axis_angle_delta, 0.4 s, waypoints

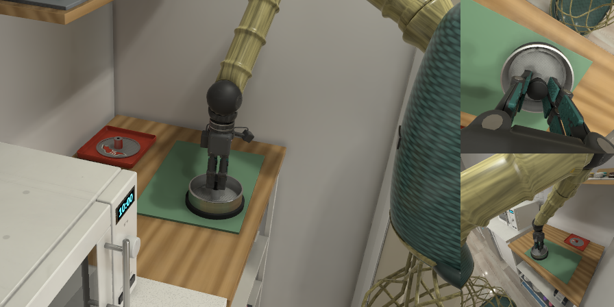R 609 -153 85, 1 1 -100, -18 98 1, 32. Base. Camera 311 1070 860, 19 -85 -48, -96 -26 8

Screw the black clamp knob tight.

position: 0.0 0.0 -0.1; rotation: 0.00 0.00 -1.00 36.0; gripper: 2.3
base: 0.0 0.0 0.0
